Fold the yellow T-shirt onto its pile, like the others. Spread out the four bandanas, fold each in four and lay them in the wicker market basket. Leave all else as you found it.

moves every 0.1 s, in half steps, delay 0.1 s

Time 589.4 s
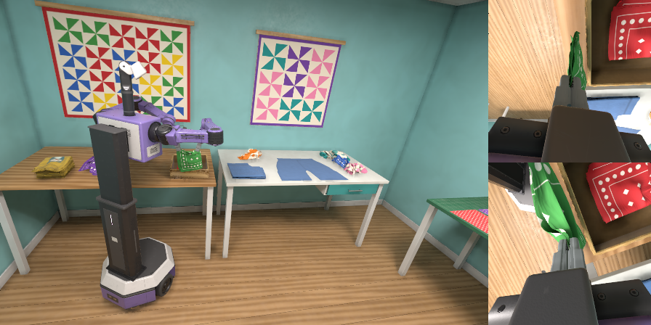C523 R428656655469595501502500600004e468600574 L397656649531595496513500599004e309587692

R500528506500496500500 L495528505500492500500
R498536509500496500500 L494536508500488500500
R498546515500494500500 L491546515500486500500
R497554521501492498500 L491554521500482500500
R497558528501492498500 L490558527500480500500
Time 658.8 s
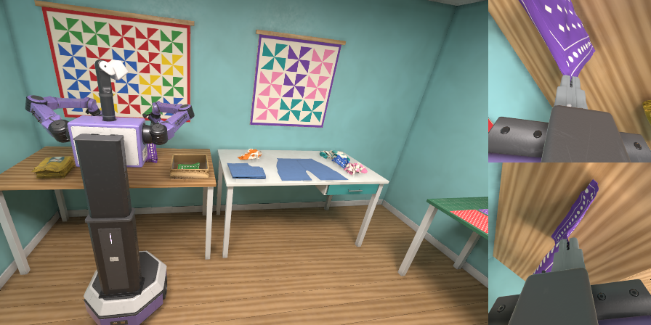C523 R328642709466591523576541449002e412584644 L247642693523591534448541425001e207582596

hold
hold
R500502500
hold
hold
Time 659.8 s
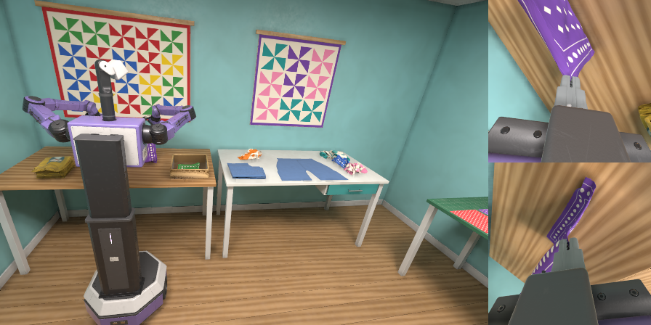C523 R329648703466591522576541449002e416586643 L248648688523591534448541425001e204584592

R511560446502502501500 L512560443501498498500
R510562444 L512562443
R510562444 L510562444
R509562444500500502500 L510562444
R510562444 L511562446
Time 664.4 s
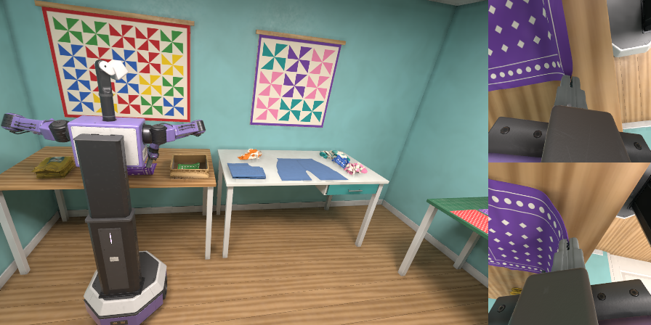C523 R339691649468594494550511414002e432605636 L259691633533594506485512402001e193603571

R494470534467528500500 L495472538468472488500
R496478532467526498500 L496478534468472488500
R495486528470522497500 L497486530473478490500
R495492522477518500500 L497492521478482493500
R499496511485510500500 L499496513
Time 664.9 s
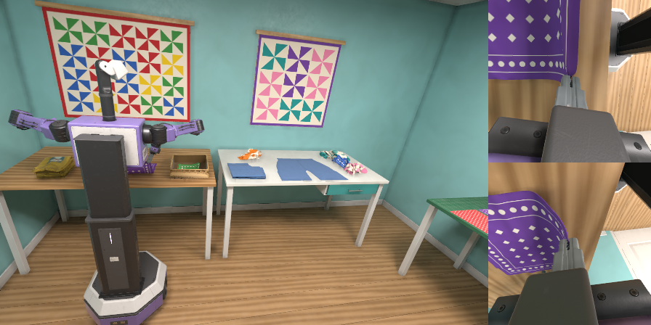C523 R338686655466592479534491406002e430605637 L258686640541591494503492400001e195600579

hold
hold
R500500500
hold
hold
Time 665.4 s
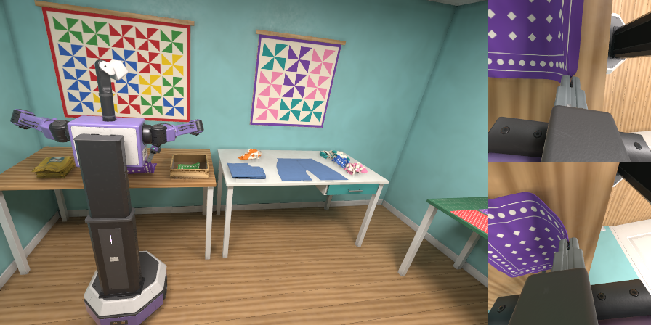C523 R338686656465591476531487406002e429606638 L258686641542591492506488401001e196600581

hold
B507500500
B521500500
B537500499
L497506511498500499500 B549500499
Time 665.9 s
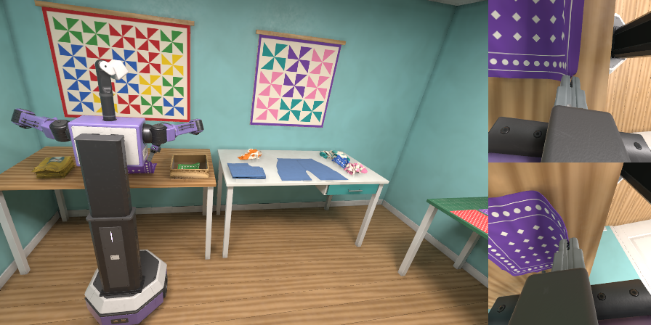C523 R337685660465591477531488406002e429606642 L258685645541591492506489401001e195600585

L497506513 B555500499
B553500500
B543500500
B527500500
B511500499
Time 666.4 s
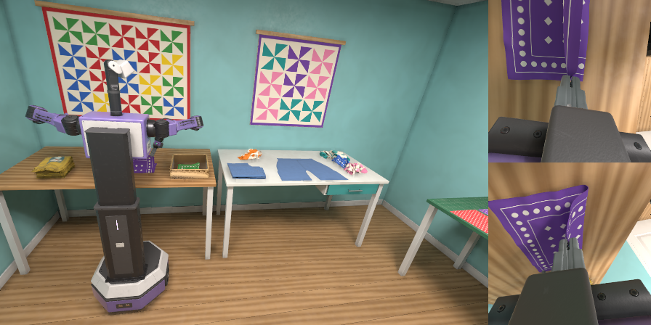C523 R333686687465590476531487406002e424606666 L253686672542590491505487401001e191600610

hold
hold
hold
hold
hold
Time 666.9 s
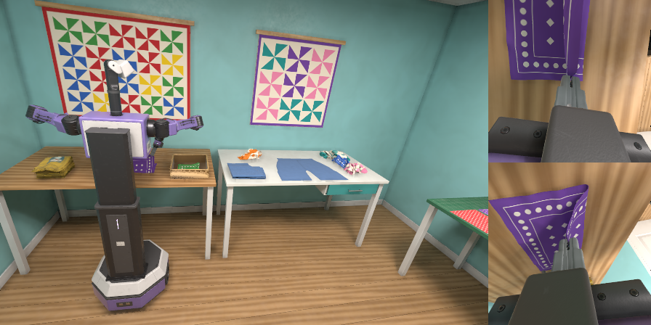C523 R333686687465591476531487406002e424606669 L253686672542590491505488401001e191600613

hold
hold
R498502507498504499500 L498502507496496501500
R495508520493508496500 L495508520490492501500
R491518537486512493500 L490518535484486502500
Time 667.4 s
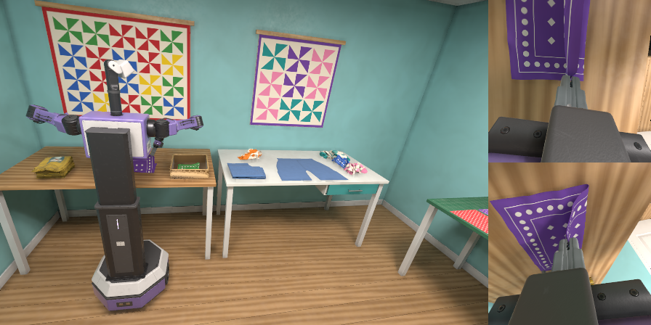C523 R333686688465591476530486405002e424606669 L253686673542590491507487401001e191600613

R489524546482516492500 L489524546480482501500
R488530550479518491500 L490530550478480503500
R490534550479520489500 L490534550476480504500
R491536548483518490500 L491538548478482503500
R493540545485516489500 L491542546480484503500
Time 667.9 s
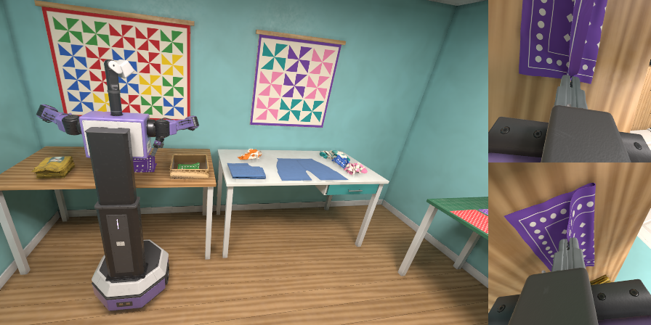C523 R331692698468589467516471406002e415609675 L251692683542589482520471406001e196601625

R492544543487512491500 L492544543484486504500
R493548539485512489500 L493548539484488504500
R495552536485514491500 L495550536484486504500
R496552532485516491500 L496552532484486502500
R497548528488514493500 L497548528486486502500
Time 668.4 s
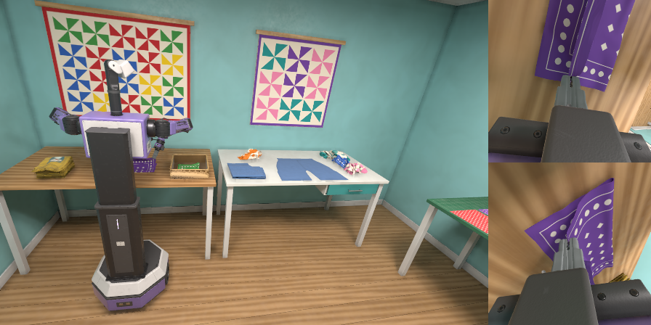C523 R329702707470587460504459409002e403615679 L249702692542587474530460414001e205607638

R497542521490512494500 L497542521488488501500
R498532517493510496500 L498532515492490500500
R499524511495508497500 L499524511494492501500
R500514506
hold
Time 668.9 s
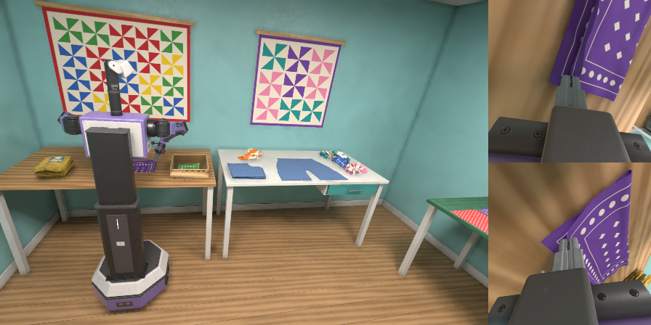C523 R329711711470585456495453412002e393623680 L249711696544585471537453420001e213616645

hold
hold
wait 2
R500502502500502500500 L500504500498498500500
R499506504 L498506500498496499500
R500510506498504500500 L499512502498494499500
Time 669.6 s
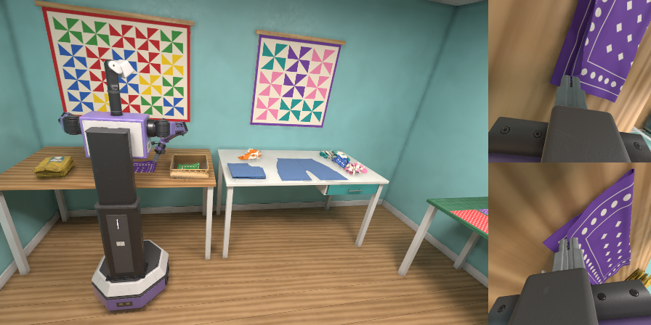C523 R329711712470585457494453412002e393623680 L248711696544585471538453421001e213616645

R498514509498506500500 L497514503500494498500
R500516508498508500500 L497516505498494500500
R498516509500508500500 L497516505498494500500
R500512508500506500500 L499514502498494500500
R500510506500504500500 L499510502500494498500
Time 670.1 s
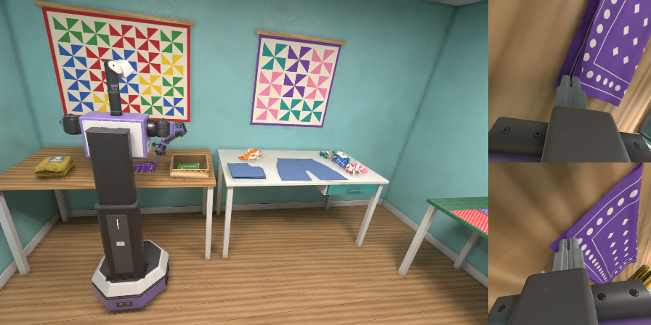C523 R328714713467584457490452413002e391625680 L248714697546584471541451423001e214618645

hold
L498502500
hold
hold
hold
R500498500500500500516 L500498500500500500517
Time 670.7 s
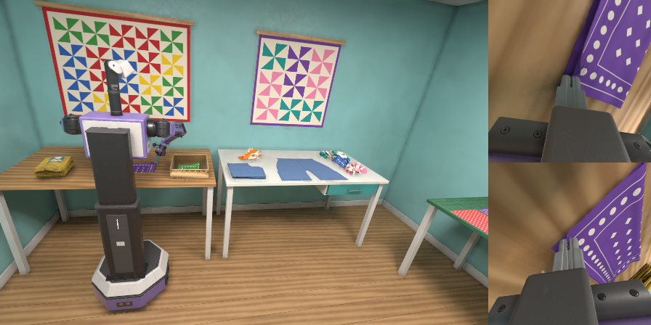C523 R328715714467584457489452413002e390627679 L248715697547584472542451424001e215620645

R500496500 L500496500
R500496502500500500500 L500494500
R499498502 L500498502
hold
hold
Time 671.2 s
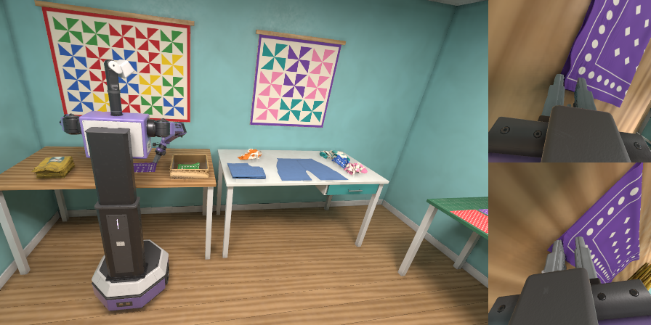C523 R328714714467584457489452413018e390626679 L248714698547584472542451424018e214619645

R501498498
hold
hold
R503500505 L495500505
R507498513 L490498509
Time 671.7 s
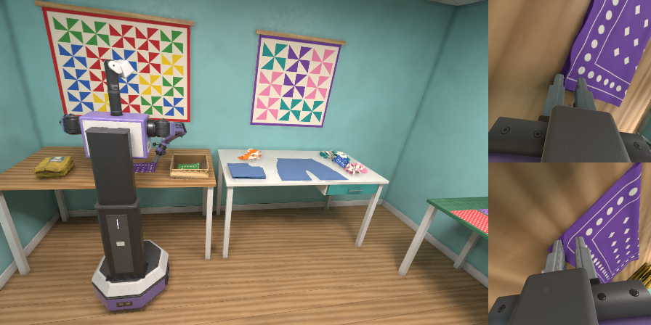C523 R329714714467584457489452413018e391626679 L248714698547584472542451424018e214619645

R511494520 L483494515
R513488526 L479488516
R514476523 L477476516
R513462519 L479462514
R511452512 L484452508
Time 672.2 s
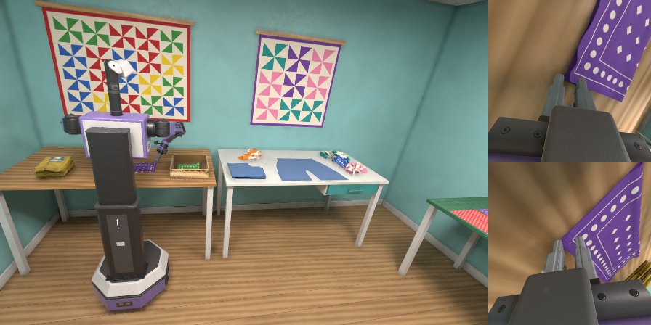C523 R331710719467584457489451413018e390625680 L243711701547584472542451424018e215618646

R506450507 L491448504
R502464501 L496464499
hold
R500496500
hold
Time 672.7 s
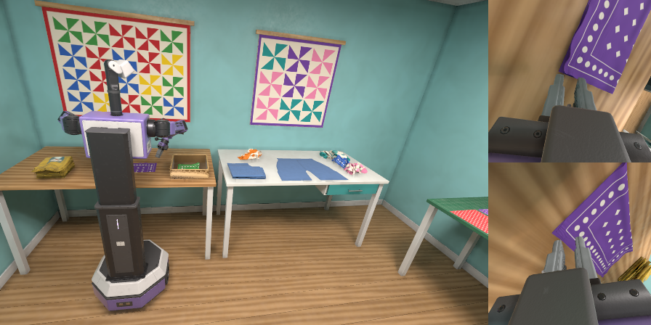C523 R332704720467584457489452413018e392621681 L242704701547584473542451424018e213614645

L500500500
L502498500500502500500
R500498498 L505494497502510501500
R500496498501502498500 L509492494507520504500
R500496500503504495500 L515486488512534505500
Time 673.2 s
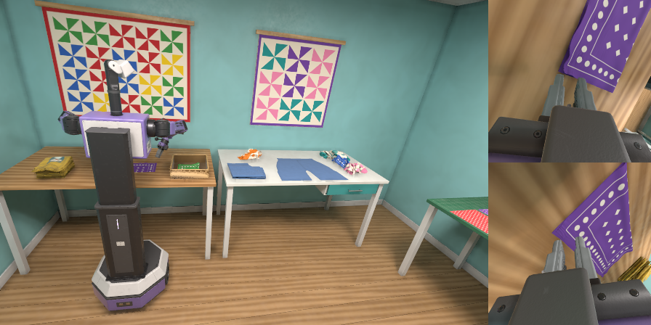C523 R332703720467584457489452413018e393620681 L243703701545585471539452421018e213613645

R500494498505504495500 L519480485514544507500
R500494498507504494500 L526472481518560508500
R497492497508506492503 L532470480523570511503
R497492497510506489500 L536470479526578512500
R498492499510506489500 L536470479526578512500
